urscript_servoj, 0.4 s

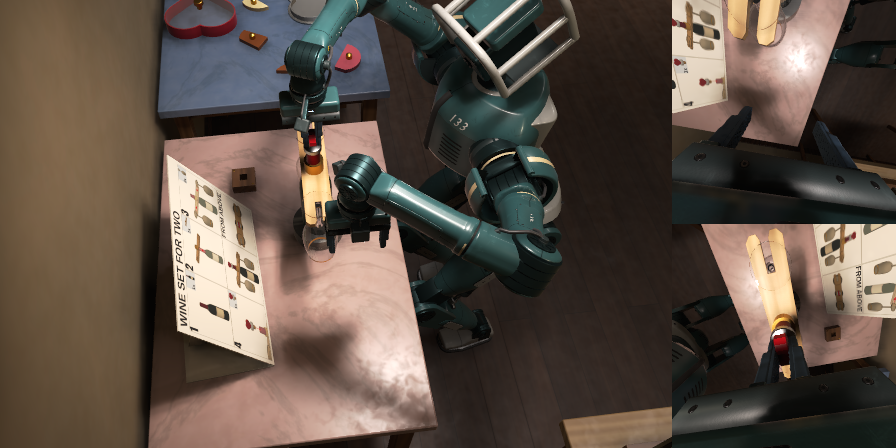R joints 135 -3 -107 60 -43 99 -26, 434 54 344, 0 0 -100, 100 -8 0, 14. L joints 150 54 -125 102 -54 100 -55, 391 290 299, -1 -1 -100, -100 9 1, 86. Torso joints 266. Base. Camera 537 874 1291, -10 -54 -84, -98 20 -1
servoj([2.3487, -0.0558, -1.8607, 1.0388, -0.7448, 1.7227, -0.4502]) # right
rq_move(223) # right
servoj([2.6182, 0.9350, -2.1901, 1.7747, -0.9508, 1.7426, -0.9526]) # left
rq_move(55) # left
set_torso([0.266])
set_base([0.000, 0.000, 0.0000])

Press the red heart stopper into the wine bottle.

rq_move(163) # right
